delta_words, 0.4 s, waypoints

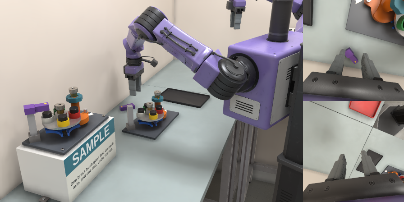R 396 328 1616, 0 100 0, 13 0 -99, 40. L -79 557 1369, 1 100 0, -36 0 -93, 42. Base. Camera 653, -1 41 91, 100 1 0

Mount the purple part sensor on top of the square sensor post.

R up 1 tipaway 0 L left 20 down 20 away 20 ccw 37 B500500500
